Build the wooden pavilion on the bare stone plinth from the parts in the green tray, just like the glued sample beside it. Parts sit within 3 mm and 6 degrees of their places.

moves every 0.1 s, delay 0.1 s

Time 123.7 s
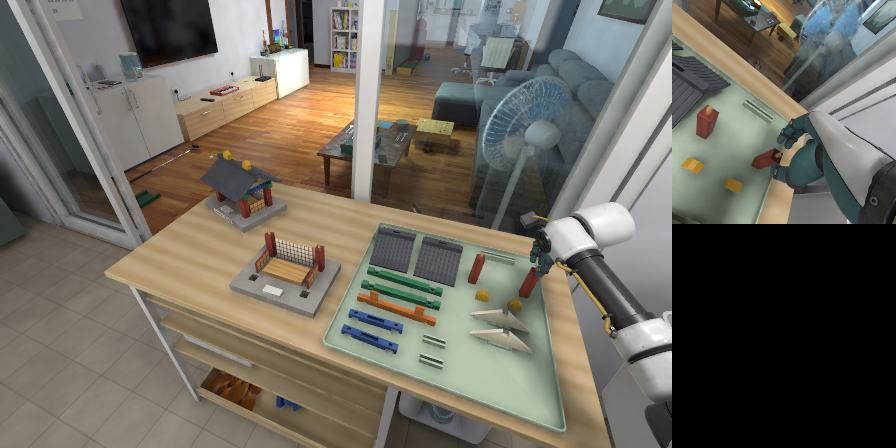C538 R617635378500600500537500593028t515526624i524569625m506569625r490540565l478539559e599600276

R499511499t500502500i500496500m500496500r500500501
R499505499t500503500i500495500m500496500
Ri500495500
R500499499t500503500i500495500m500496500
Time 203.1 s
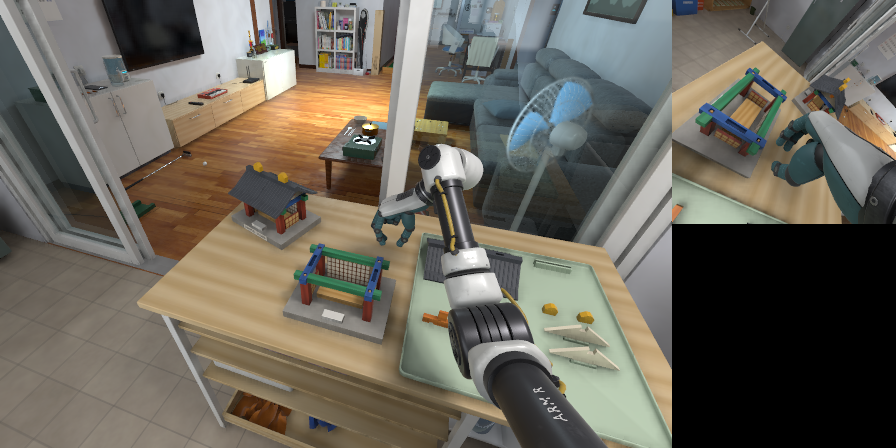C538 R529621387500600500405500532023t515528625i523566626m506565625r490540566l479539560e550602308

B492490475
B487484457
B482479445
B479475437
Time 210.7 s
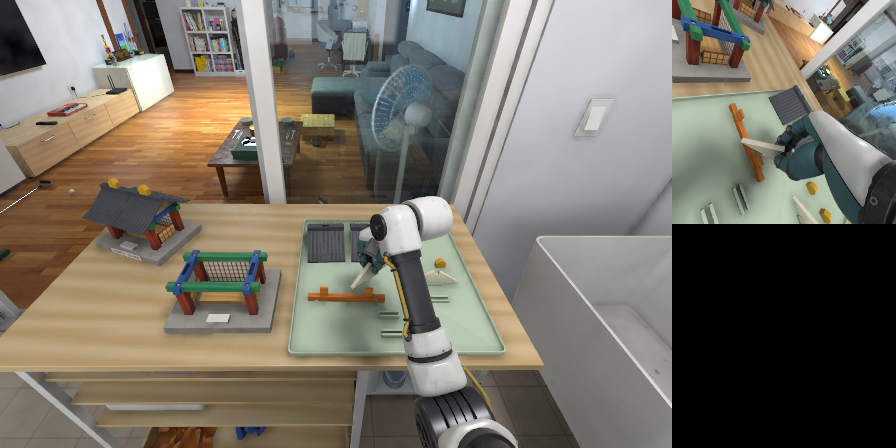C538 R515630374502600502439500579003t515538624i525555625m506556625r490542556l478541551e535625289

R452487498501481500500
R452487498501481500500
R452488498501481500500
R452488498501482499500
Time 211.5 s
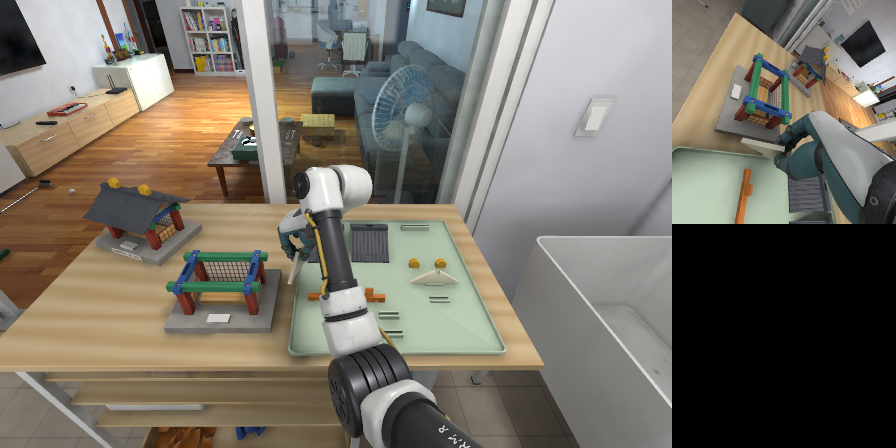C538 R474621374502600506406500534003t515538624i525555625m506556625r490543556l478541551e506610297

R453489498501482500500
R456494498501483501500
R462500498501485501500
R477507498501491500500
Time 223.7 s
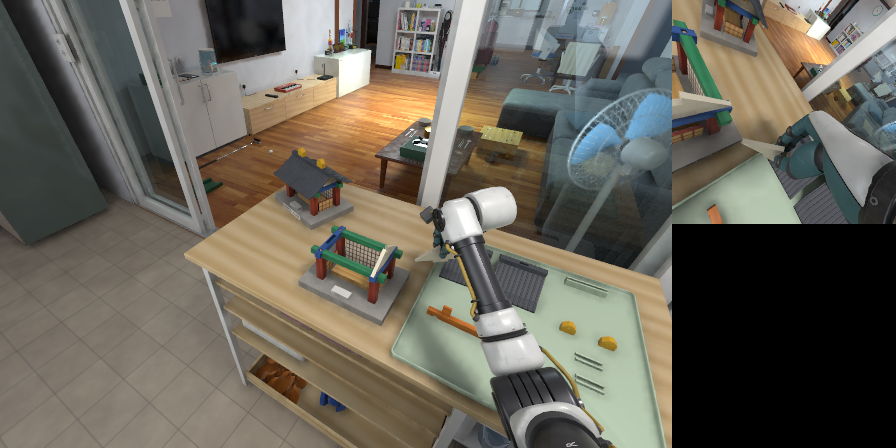C538 R561628388500600500498500600002t515537624i524555626m507556625r490542556l478542551e564617293

R476457503500490499500
R467463504500487499500
R460473505500483499500
R455483506500481498500
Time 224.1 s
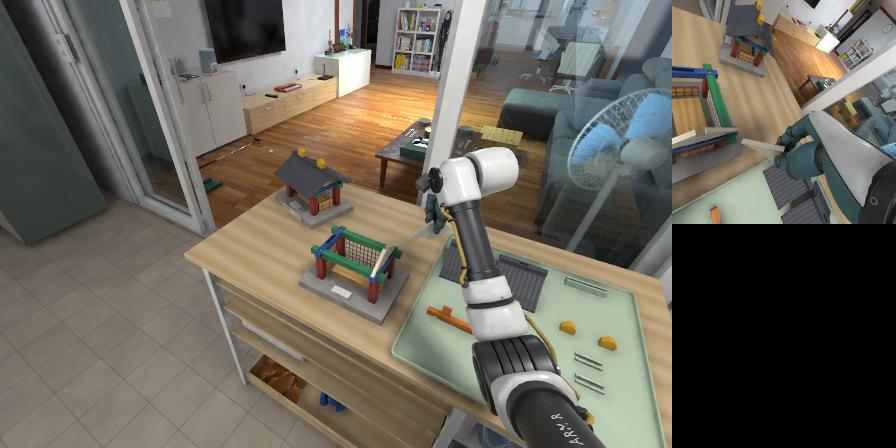C538 R552611390501600500485500599002t515537624i524555626m507556625r490542556l478542551e556610302

R453493507501481498500
R452499507501480499500
R453504506501480499500
R454506506501481499500
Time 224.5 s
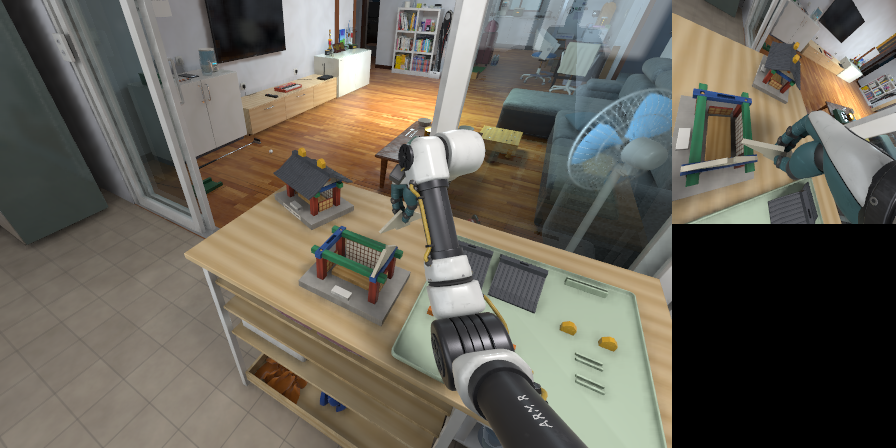C538 R533608393504600501458500591002t515538624i524555626m507556625r490542556l478542551e542606307

R453507506501481499500
R452507507501480499500
R452507506502480499500
R453508506502481499500
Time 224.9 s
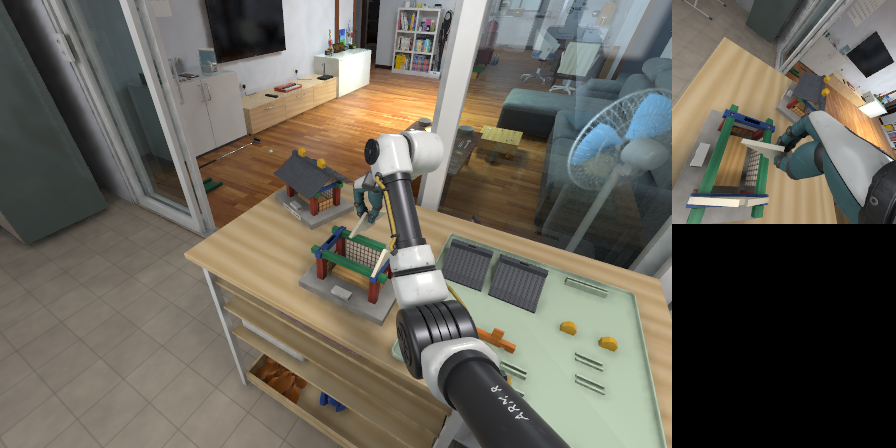C538 R513611396505600503433501575002t515537624i524555626m507556625r490542556l478542551e530601310

R457512505502482500500
R465516504501485500500
R478517502501491500500
R492513500
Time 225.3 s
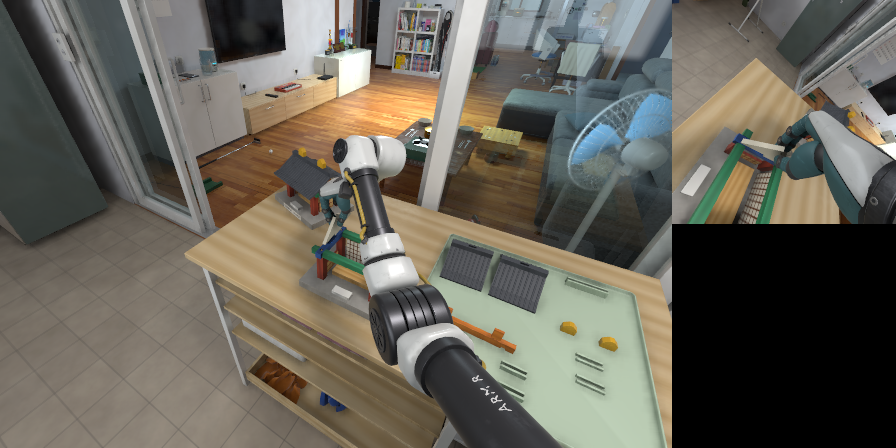C538 R494618400504600506415500553002t515538624i524555626m507556625r490542556l478542551e520595311

R498508499500499500500t504517493i498490496m499491495r500501500
hold
R500498499501500500500
hold
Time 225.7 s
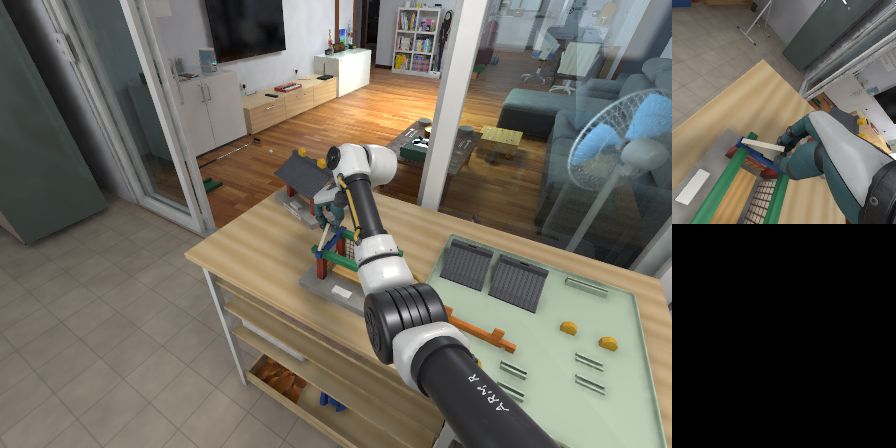C538 R493622400504600507414500552003t515537624i524554626m507555625r490543556l478542551e520596311

R499498498
hold
hold
hold
R500498499499501502500
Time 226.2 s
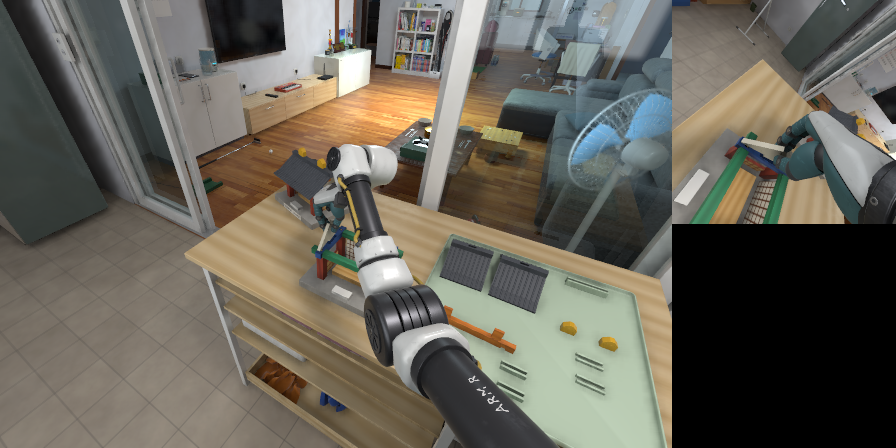C538 R493622400504600507414500552003t515537624i524554626m507555625r490543556l478542551e520596311

R501499499499503504500
R502500499499504505500
R501502499
R500502499
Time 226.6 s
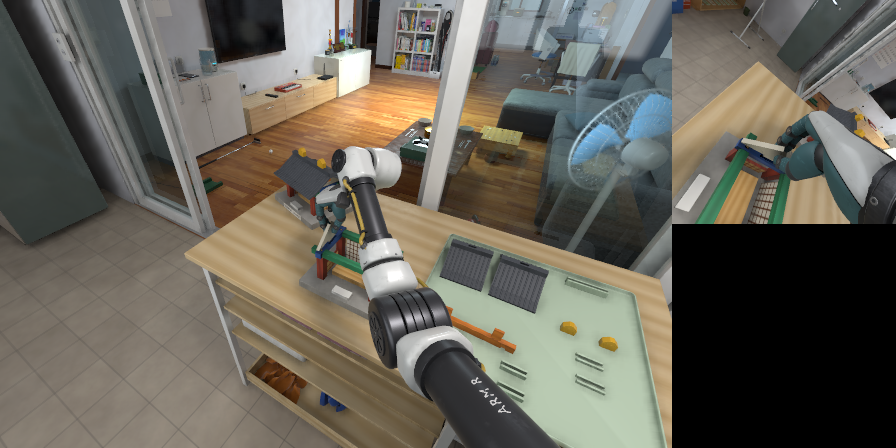C538 R494622400499600506417496555003t515537624i524554626m507555625r490543556l478542551e521597310

R499503498
R498502497
R498500497
R498499497t502518494i498491496m499492496
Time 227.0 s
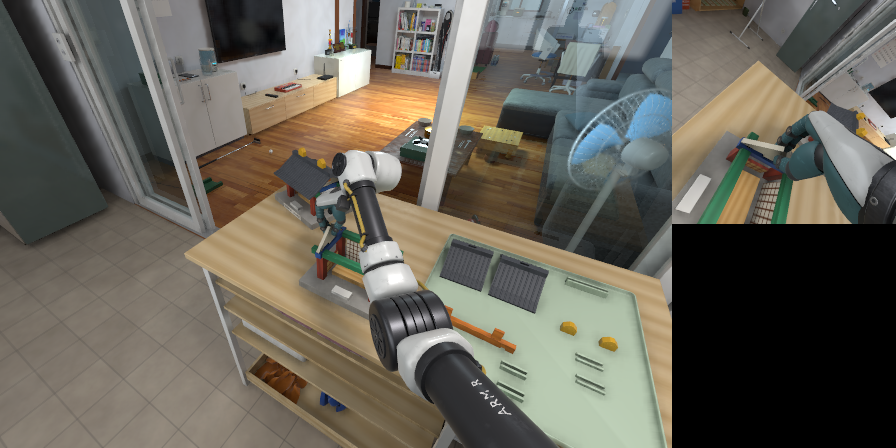C538 R493624400499600506417496555003t515537624i524554626m507555625r490543556l478542551e521598310

R500499499498500502500
R500500500496500503500
R501500501496500502500
R500501500497500502500
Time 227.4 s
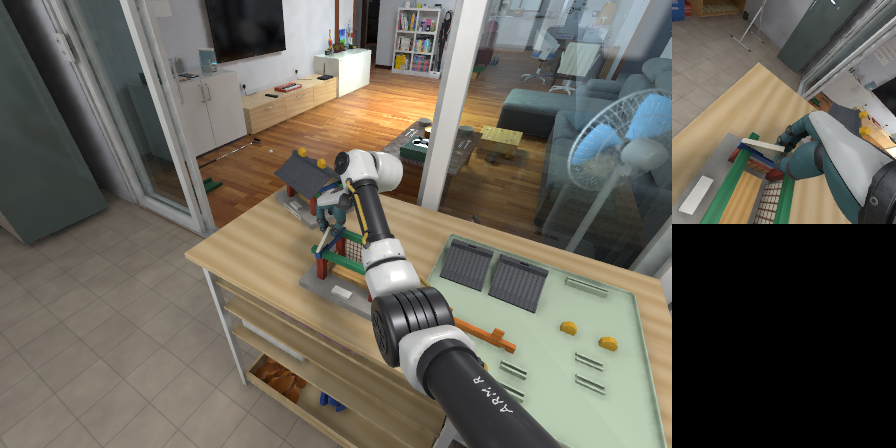C538 R493625400496600502417496555003t515537624i524554626m506555625r490543556l478542551e522597311

R500501500498500501500
R500502499
hold
hold
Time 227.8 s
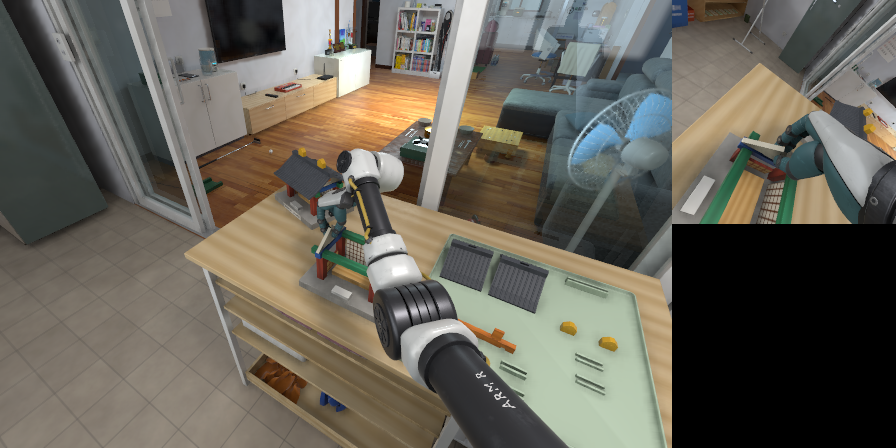C538 R494626400495600499417496555003t515537624i524554626m506555625r490543556l478542551e523595312

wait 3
Rt501509497i499495498m500496498
R499498498t500499500i500499500m500499500
Rt500498500i500502500m500502500
R499497499t500496500i500504500m500504500
R499491499t500494500i501510500m500507500r500499502l500499501
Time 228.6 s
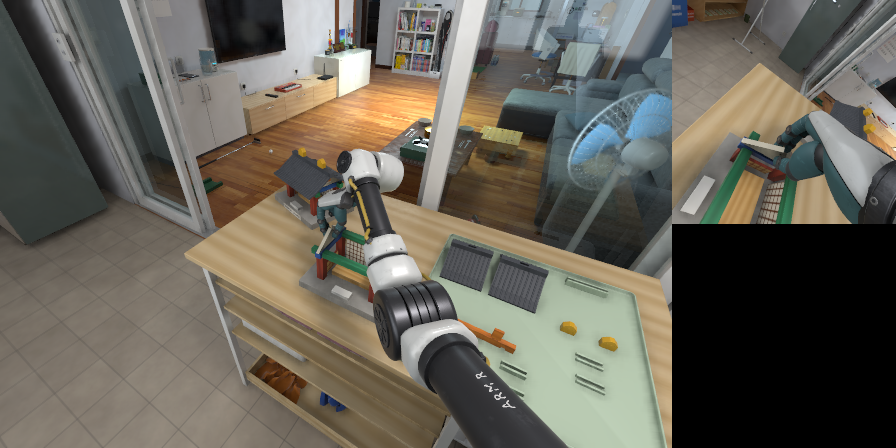C538 R494626400495600499417496555006t515535625i525555626m507556625r490543556l478542551e523595312

R500483498i499508500m500506500r500497503l500500503
R502470497500501500500t500498500i499504500m500503500r500498506l500499503
R506461495500503500500m500501500r500499504l501497504
R516465489500509500500r500500503l501498505
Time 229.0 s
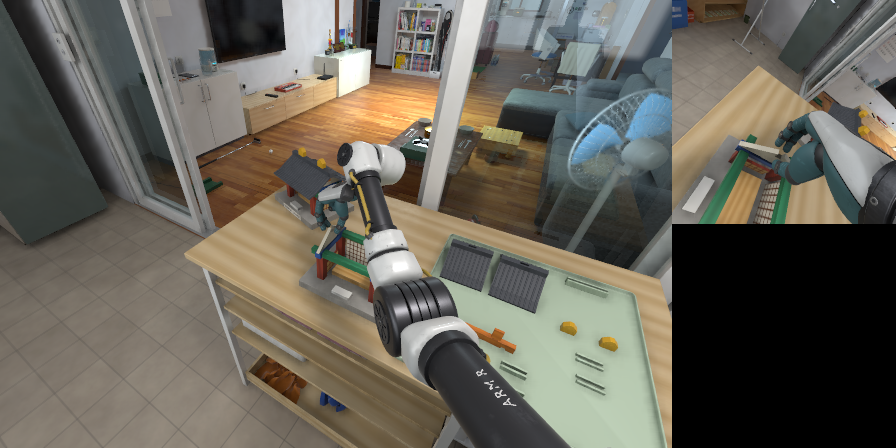C538 R494617400495600499417496556018t515530625i524564626m507563625r490540560l478541554e523592313

R527476482500516499500t500499500i500500499r500500502l500500503
R533490477500519499500t500499500i500501500m500501500r500500502l500501503
R534498476500520499500i500501500r500500502l500500502
R535503477499520499500r500500502
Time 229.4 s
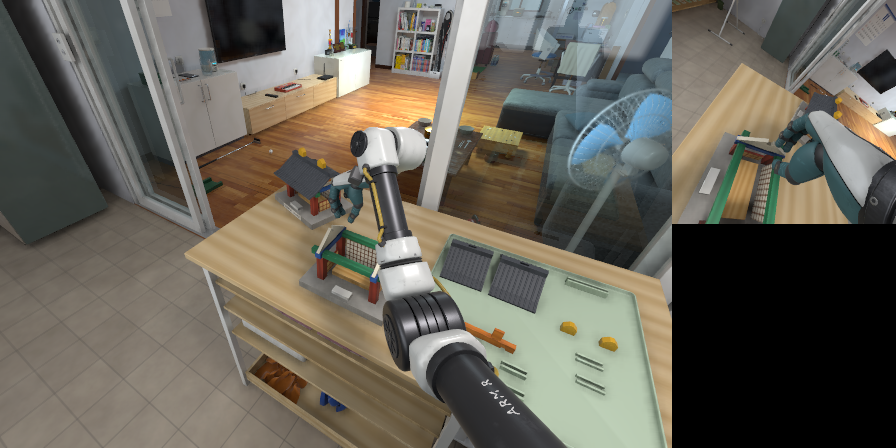C538 R504609394496600501430496571018t515530625i524563625m507563625r490540563l478540558e527601309

R534503478499520500500m500501500r500500502
R535503477499520499500r500500502
R535503477499520499500t500499500i500501500l501500500
R534503477499520499500
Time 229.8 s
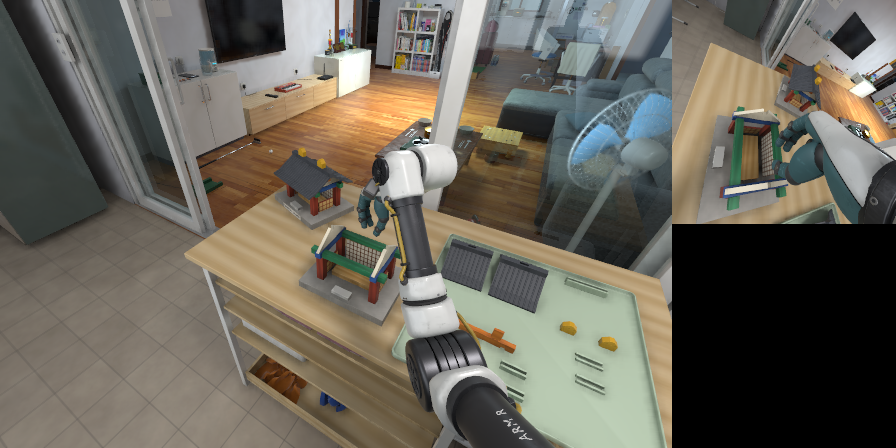C538 R521611383497600502457497590019t515530625i524564626m507564625r490540566l478539559e538615300

R535503477500520499500m500501500
R534503478500519499500
R534503478499519499500t500499500i500501500
R534502478499520499500
